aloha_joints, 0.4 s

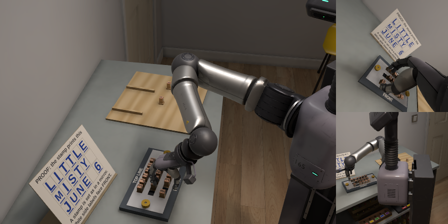R joints 116 73 62 137 -118 -104 123, 388 -258 124, 0 0 -100, 46 -89 0, 43, tips 12 11 105, 20 68 105, 6 67 105, -8 34 55. Torso joints 789. Base. Camera 857 315 935, -51 -61 -61, -77 64 0
[2.025, 1.279, 1.084, 2.393, -2.055, -1.810, 2.148, 0.54, 0.012, 0.011, 0.105, 0.020, 0.068, 0.105, 0.006, 0.067, 0.105, -0.008, 0.034, 0.055, 0.789, 0.000, 0.000, 0.000]

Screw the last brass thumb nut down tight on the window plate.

done
